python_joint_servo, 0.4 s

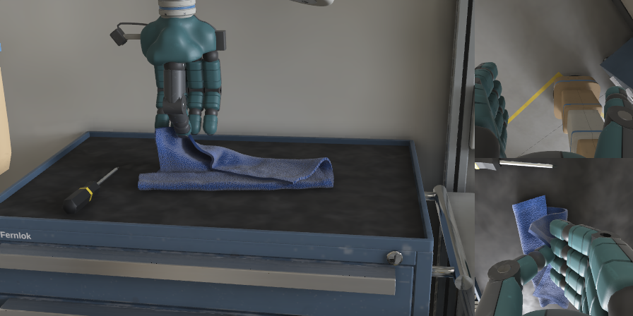R joints -1 68 94 67 -90 48, 386 -587 102, 1 -2 -100, 71 -70 2, 0, tips 0 -12 179, 43 5 183, 14 5 183, -14 5 183, -43 5 183. L joints 49 13 57 15 -104 97, 653 241 98, 0 0 -100, 0 -100 0, 156, tips 0 97 180, 43 -93 183, 14 -93 183, -14 -93 183, -43 -93 183. Torso joints 728. Camera -586 -41 407, 79 -53 -32, -56 -82 -3
right.servo_j([-0.012, 1.187, 1.640, 1.167, -1.570, 0.839])
right.gripper.move(0.000)
right.move_thumb(0.000, -0.012, 0.179)
right.move_index(0.043, 0.005, 0.183)
right.move_middle(0.014, 0.005, 0.183)
right.move_ring(-0.014, 0.005, 0.183)
right.move_little(-0.043, 0.005, 0.183)
left.servo_j([0.861, 0.226, 0.989, 0.259, -1.822, 1.695])
left.gripper.move(0.156)
left.move_thumb(0.000, 0.097, 0.180)
left.move_index(0.043, -0.093, 0.183)
left.move_middle(0.014, -0.093, 0.183)
left.move_ring(-0.014, -0.093, 0.183)
left.move_little(-0.043, -0.093, 0.183)
torso.move(0.728)

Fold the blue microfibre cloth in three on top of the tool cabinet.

right.servo_j([0.081, 1.173, 1.558, 1.088, -1.560, 0.740])
right.move_thumb(0.000, 0.016, 0.164)
right.move_index(0.043, -0.007, 0.178)
right.move_middle(0.014, -0.007, 0.178)
right.move_ring(-0.014, -0.007, 0.178)
right.move_little(-0.043, -0.007, 0.178)
left.servo_j([0.860, 0.226, 0.991, 0.260, -1.823, 1.696])
